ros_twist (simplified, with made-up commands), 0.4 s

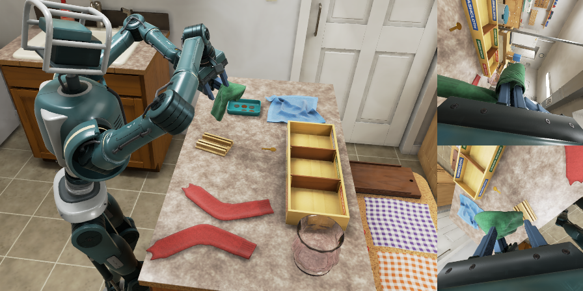R 454 -126 279, 36 6 -93, -87 -33 -36, 58. L 510 -95 246, 51 -83 -21, 9 -19 98, 4. Base. Camera 37 -1117 900, 31 72 -62, 92 -38 1

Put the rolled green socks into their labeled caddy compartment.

right_twist: {linear: {x: 0.039, y: -0.007, z: 0.041}, angular: {x: 0.07, y: 0.16, z: 0.20}}
right_gripper: {position: 0.095}
left_twist: {linear: {x: -0.001, y: -0.002, z: 0.000}, angular: {x: -0.91, y: 1.57, z: 0.35}}
left_gripper: {position: 0.000}
cmd_vel: {linear: {x: 0.000, y: 0.000}, angular: {z: 0.000}}
